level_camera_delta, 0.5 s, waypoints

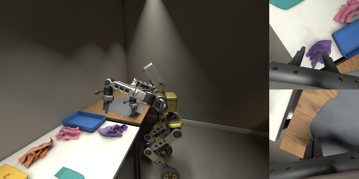R -31 574 1030, 0 100 -1, -40 1 92, 4. L -226 377 739, -23 97 -12, -46 0 89, 53. Base. Camera 1430, -1 29 96, 100 3 0

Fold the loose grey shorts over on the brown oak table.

R477458527501500500502 L500500500500500500500 B500500500
